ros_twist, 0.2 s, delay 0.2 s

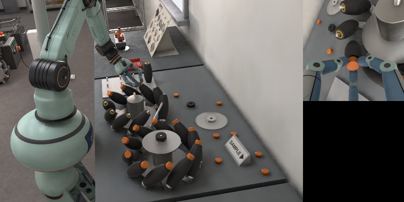R 326 344 116, 60 -37 -71, -75 5 -66, 21, tips 0 -20 145, 16 9 145, -15 9 145. Base. Camera 325 -1177 895, 3 86 -51, 99 -8 -7

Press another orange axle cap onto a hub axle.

twist: {linear: {x: -0.053, y: 0.026, z: 0.072}, angular: {x: 0.07, y: 0.07, z: -0.04}}
gripper: {position: 0.030}
thumb: {thumb_x: 0.000, thumb_y: 0.000, thumb_z: 0.000}
index: {index_x: 0.007, index_y: 0.005, index_z: 0.000}
middle: {middle_x: -0.012, middle_y: 0.005, middle_z: 0.000}
cmd_vel: {linear: {x: 0.000, y: 0.000}, angular: {z: 0.00}}
